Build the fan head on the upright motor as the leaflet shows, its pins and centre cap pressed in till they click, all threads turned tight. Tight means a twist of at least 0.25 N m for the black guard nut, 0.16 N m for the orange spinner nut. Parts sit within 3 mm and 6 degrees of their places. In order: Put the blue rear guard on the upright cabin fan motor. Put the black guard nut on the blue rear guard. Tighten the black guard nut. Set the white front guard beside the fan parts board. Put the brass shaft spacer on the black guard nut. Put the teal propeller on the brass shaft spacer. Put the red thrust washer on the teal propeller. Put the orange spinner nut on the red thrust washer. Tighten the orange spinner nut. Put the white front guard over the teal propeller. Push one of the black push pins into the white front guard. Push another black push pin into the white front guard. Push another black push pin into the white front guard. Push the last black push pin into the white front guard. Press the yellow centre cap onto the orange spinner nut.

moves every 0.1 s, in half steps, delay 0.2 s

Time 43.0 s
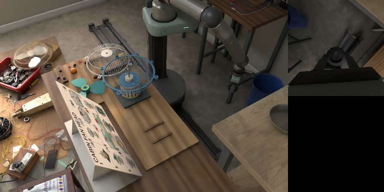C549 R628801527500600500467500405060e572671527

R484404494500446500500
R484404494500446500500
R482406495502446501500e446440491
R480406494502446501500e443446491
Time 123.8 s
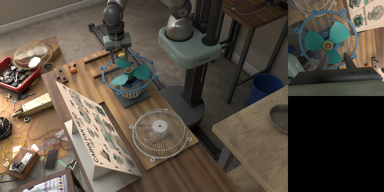C549 R458688472500600499403500475050e495595548

R425532541502480501500e451528523
R426546539501476503500
R426552539500474500500
R426554539500474500500
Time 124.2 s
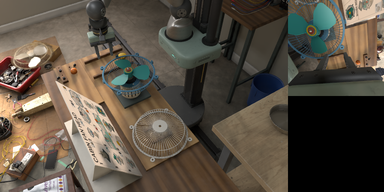C549 R443691480500600500406500465050e487599552

R426556539500472500500
R428556539499472502500
R427556541501474503500
R427554541502474501500
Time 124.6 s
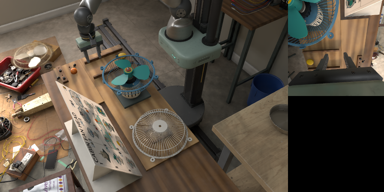C549 R424704490500600500417500445050e473610557

R426554539500472500500
R427556541500472500500
R428554539499474502500
R432550537499476502500
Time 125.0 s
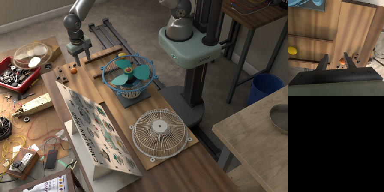C549 R408716499500600500430500428050e462622560

R440544532502478501500
R452536526502482501500e473548508
R467526517500488500500
R478516514499492502500
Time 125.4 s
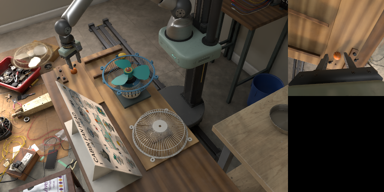C549 R394727506500600500444500417050e455634562

R488508507
hold
hold
hold
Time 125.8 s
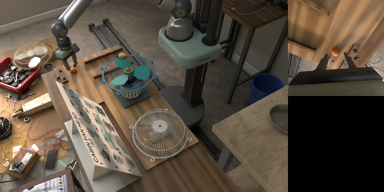C549 R390730508500600500448500414050e454637563

hold
R501512498
R501526498501500498500
R501532498
R500528500
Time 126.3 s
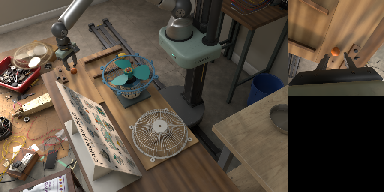C549 R390732508499600500448500414050e453638563

R501524503
R500518500
R500514500
R500512500
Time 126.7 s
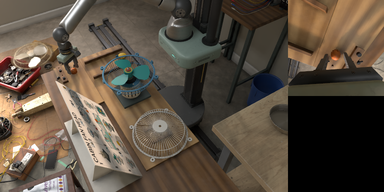C549 R390738508500600500448500414050e452641562

R500508500
hold
hold
R500500500500500500460
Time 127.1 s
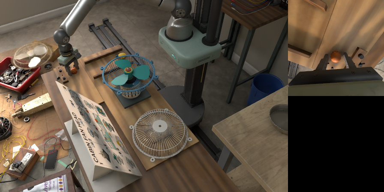C549 R390740508500600500448500414050e451642562

R500500500500500500460
R500500500500500500465
hold
R500496500
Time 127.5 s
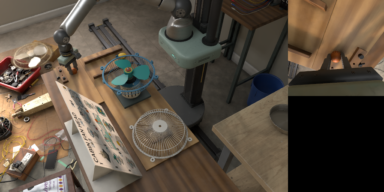C549 R390740508500600500448500414031e451642562

R501480498
R504460498
R518444491
R537438481
R556438470
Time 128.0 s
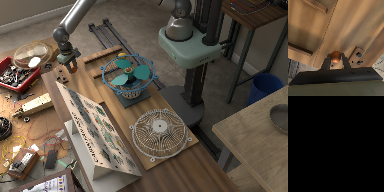C549 R391734508500600500448500414031e454637562

R572442461500498500500e533444501
R575444459500490500500
R574444461499480497500
R572444461499470497500
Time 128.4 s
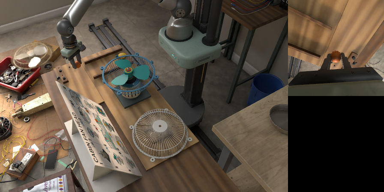C549 R404720501499600500450500414031e461624562

R569444462501460498500
R568442463500452500500
R565444464500448500500
R564444466501446498500
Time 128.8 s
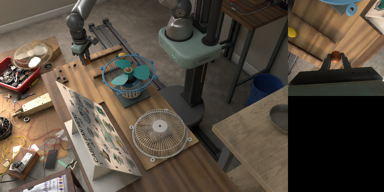C549 R420708492500600500473500404031e468615562

R565444464501446498500
R567442465498446499500e519482503
R568442463498446499500e515484503
R565448464500448500500
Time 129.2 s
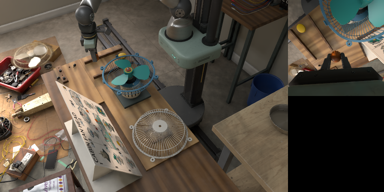C549 R434695485500600501514501401031e474610562

R568456463501452498500
R572470461501462498500
R577486457500474500500
R580506455500486500500
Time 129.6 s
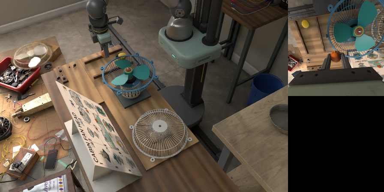C549 R449685477500600500550500413031e477606560

R579522457
R564530466
R545530475
R523528487
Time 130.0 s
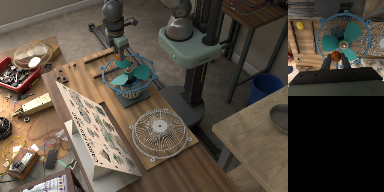C549 R464686469500600501558501418031e479605555

R511524495
R503514499
R500504500500498500500
hold
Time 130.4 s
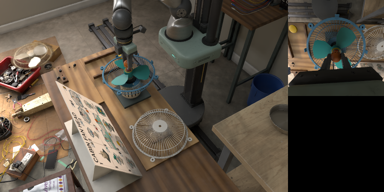C549 R471692465500600501558501418031e478605550

hold
hold
R498508499
R498516499
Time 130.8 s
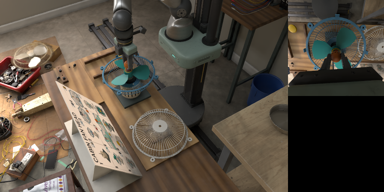C549 R471693465500600501558501419031e478605550

R498518499
R499516502
hold
R498502499
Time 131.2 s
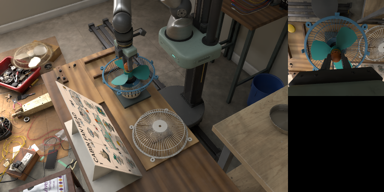C549 R471696465500600501558501419031e477607550

hold
hold
R497502501499528502500
R497502501499560502500e521484494
R497502501500584500500
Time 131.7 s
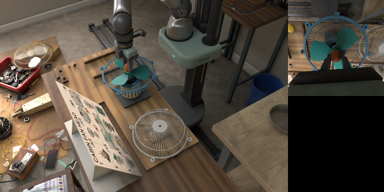C549 R471696465500600500556500417031e478606549

R497502501500598500500
R497502501500604500500
R497502501500604500500
R497502501499604502500
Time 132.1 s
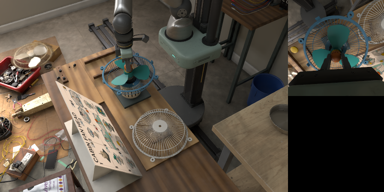C549 R471696465500600500495500400031e485601546

R497502501499606502500
R497502501500606500500
R499502502500604500500
R499502502501604503500e526488486
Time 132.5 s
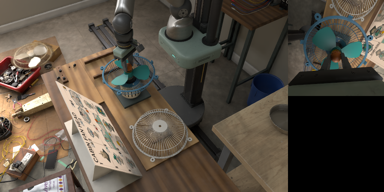C549 R471696465500600500433500426031e492597543

R499502502502606501500
R499502502500606500500
R499502502500604500500
R499502502500604500500
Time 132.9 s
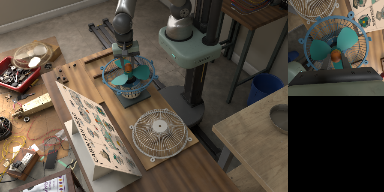C549 R471697465500600500400500495031e498594540

R500502500502604501500
R500502500502604501500
R498502499500604500500
R498502499500604500500
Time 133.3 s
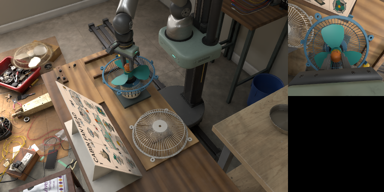C549 R471697465500600500433500574031e504592536

R498502499500604500500
R498502499500604500500
R498502499500604500500
R498502499500604500500e509500494
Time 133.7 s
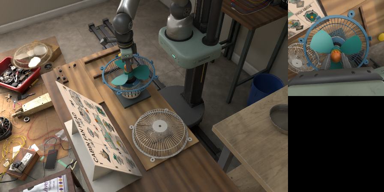C549 R471697465500600500505500600031e508591533

R498502499500604500500
R498502499500604500500
R498502499500604500500
R498502499500604500500
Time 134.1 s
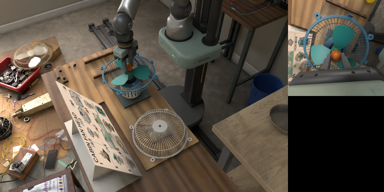C549 R471697465500600500574500567031e511591532

R498502499500600500500
R498500499500588500500
R498500499500570500500
R498500499500540500500
